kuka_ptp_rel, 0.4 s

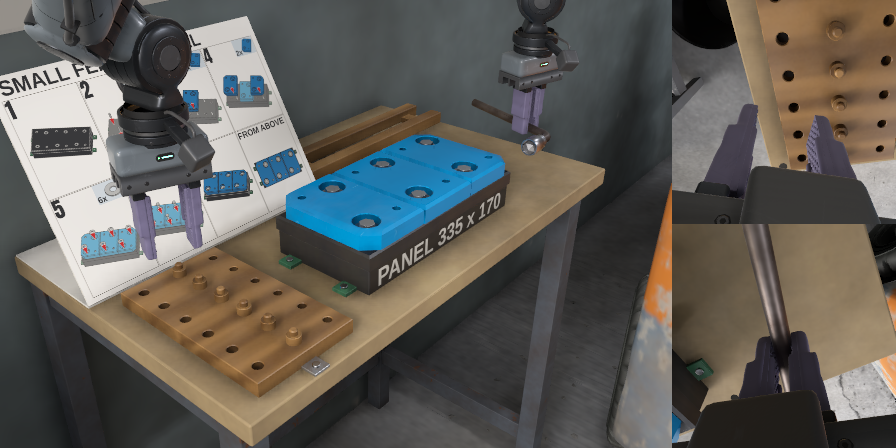R joints -39 18 7 98 -33 -54 50, 145 -353 64, 0 -1 -100, -28 -96 0, 13. L joints -20 48 -25 105 -48 -50 66, 205 316 112, 0 0 -100, -34 -94 0, 40. Torso joints 727. Base. Camera -400 700 511, 60 -64 -48, -74 -68 -1

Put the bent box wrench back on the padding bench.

R: PTP_REL {A1 4.11, A2 0.60, A3 -4.61, A4 -9.49, A5 6.65, A6 4.89, A7 -4.24}
R: GRIP(0.0)
